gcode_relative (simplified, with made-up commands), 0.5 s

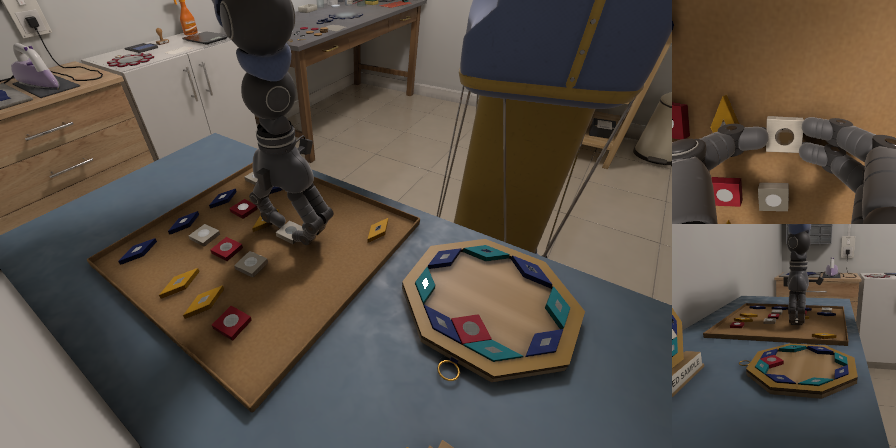R 691 -359 16, 0 -1 -100, 11 99 -1, 34, tips 0 -28 158, 15 28 160, -15 28 160. Camera 1103 -26 461, -67 -38 -64, -46 89 -5

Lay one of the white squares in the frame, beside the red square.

G91 G1 X8.8 Y53.2 Z23.8 A0.1 B0.0 C-0.5 S18.9
M100 (thumb) 0.0 2.5 -0.7
M100 (index) 0.0 -2.1 -0.5
M100 (middle) 0.0 -2.1 -0.5
